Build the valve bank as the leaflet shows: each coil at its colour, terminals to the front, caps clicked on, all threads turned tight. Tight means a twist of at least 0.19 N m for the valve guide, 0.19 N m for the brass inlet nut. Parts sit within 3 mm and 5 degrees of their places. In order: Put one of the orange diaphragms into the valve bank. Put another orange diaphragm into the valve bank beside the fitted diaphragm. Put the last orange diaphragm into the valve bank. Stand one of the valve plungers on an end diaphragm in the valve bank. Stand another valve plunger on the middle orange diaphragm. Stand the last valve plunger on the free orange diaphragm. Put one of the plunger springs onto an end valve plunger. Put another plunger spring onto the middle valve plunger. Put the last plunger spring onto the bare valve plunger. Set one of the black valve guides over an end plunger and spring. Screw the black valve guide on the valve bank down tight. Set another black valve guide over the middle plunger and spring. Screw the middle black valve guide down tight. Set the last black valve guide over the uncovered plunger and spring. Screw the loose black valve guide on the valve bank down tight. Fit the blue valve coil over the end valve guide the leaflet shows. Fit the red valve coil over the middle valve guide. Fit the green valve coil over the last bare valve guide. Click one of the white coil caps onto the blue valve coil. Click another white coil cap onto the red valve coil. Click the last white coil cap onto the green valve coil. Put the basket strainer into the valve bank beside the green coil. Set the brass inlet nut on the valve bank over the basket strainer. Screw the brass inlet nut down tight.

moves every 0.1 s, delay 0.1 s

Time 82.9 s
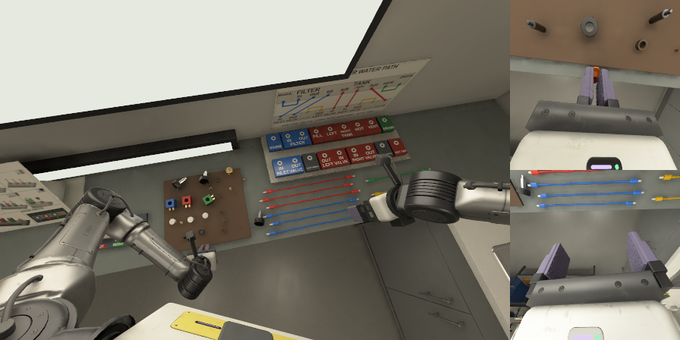C569 R577627270496600507595501532094e622520234 L453696245491590542599503513010e392627271 E512569

L443478511491500498500e429441478
L436489512492500498500e429435466
L434495513492500498500
L434499512492500498500
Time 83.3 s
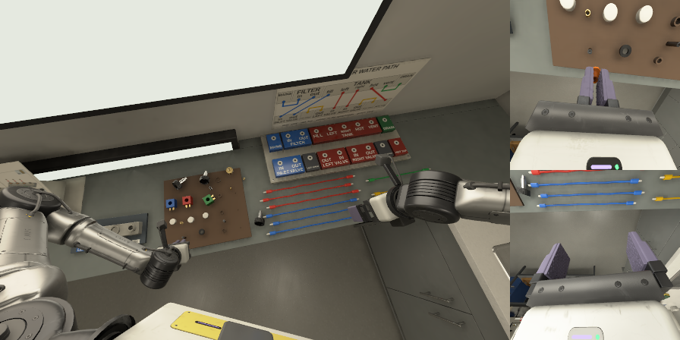C569 R577627271496600507595501532094e622520234 L430684249494595530599502513010e365605263 E512569

L434500513492500498500
L435500512491500498500
L435500512491500498500
L435501513491500498500
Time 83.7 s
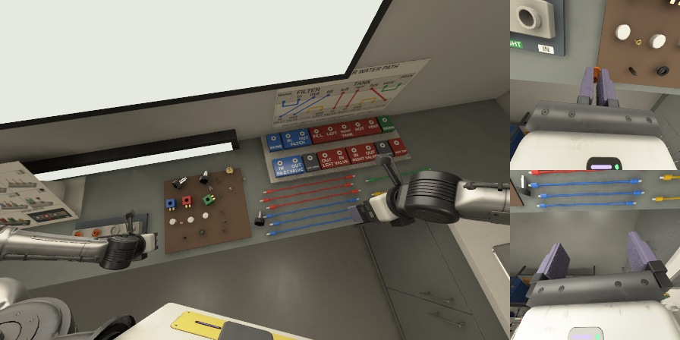C569 R577627270496600507595501532094e622520234 L406684254496598520599502513010e348579247 E512569

L435502512491500498500
L437504512492500498500
L442507511493500498500
L458510508495500499500
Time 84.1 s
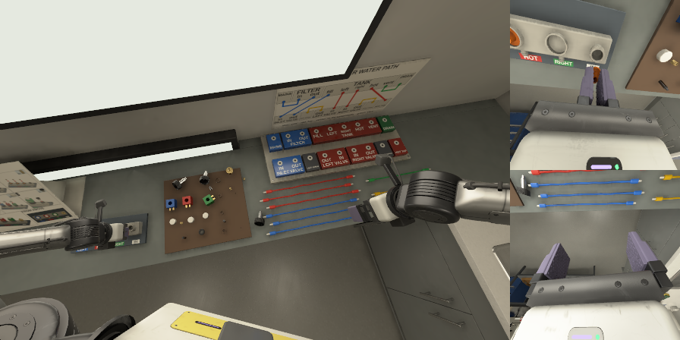C569 R577627270496600507595501532094e622520234 L376685260499600505599500513010e344567236 E512569

L475511505497500499500
L487510502
L492507501499501500500
L496504501
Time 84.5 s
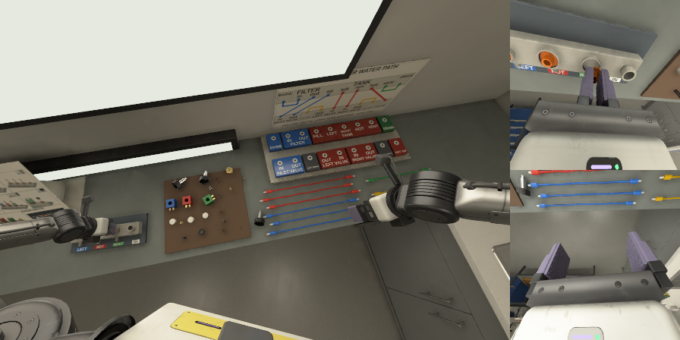C569 R577627270496600507595501532094e622520234 L363689262501600501599499513010e344567237 E512569

L498502500
hold
hold
L500500500
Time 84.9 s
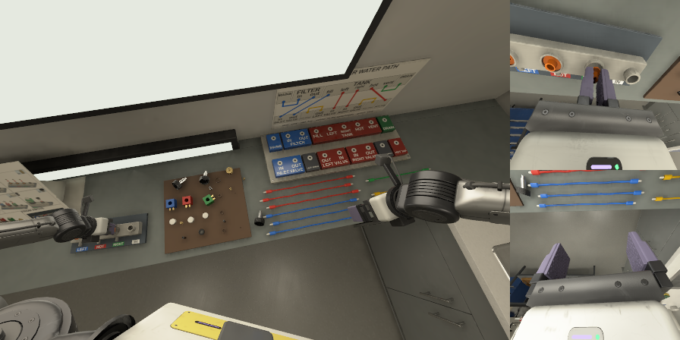C569 R577627270496600507595501532094e622520234 L362690263501600500599499512010e344568237 E512569

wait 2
L500502500
L500504500
L500505500499499500500
L500505500
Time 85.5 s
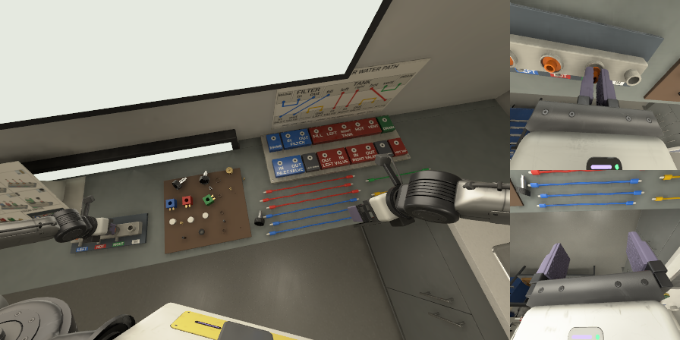C569 R577627270496600507595501532094e622520234 L362691263500600500599500512010e345568238 E512569

L500505500500500500500
L500505499
L500505500
L500504501
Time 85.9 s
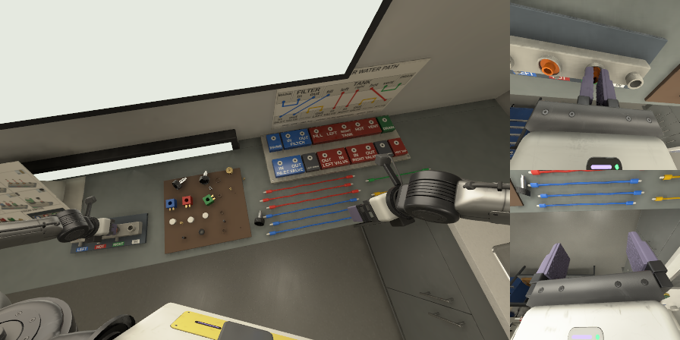C569 R577627270496600507595501532094e622520234 L362693262500600499599500513010e345570239 E512569

hold
L500501500
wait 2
L500500500500500500510
hold
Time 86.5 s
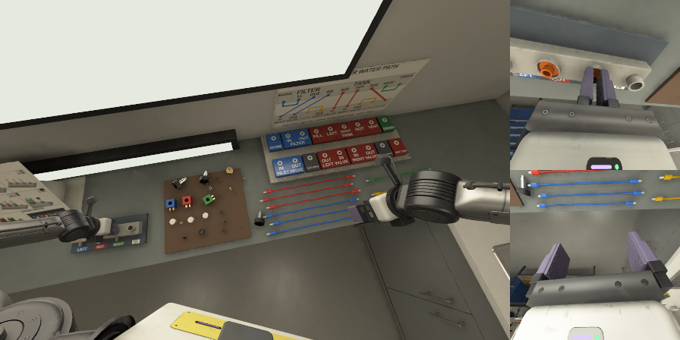C569 R577627270496600507595501532094e622520234 L362694263500600500599500513010e345571240 E512569

hold
hold
hold
hold
L505492500
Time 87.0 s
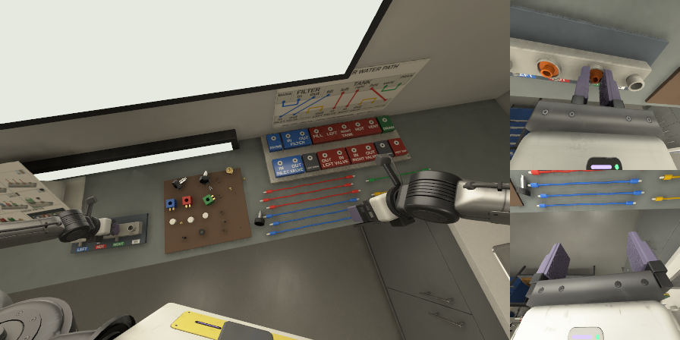C569 R577627270496600507595501532094e622520234 L362694263500600500599500513020e345571240 E512569

L511484499500500500503
L526482497
L541487495
L555492495
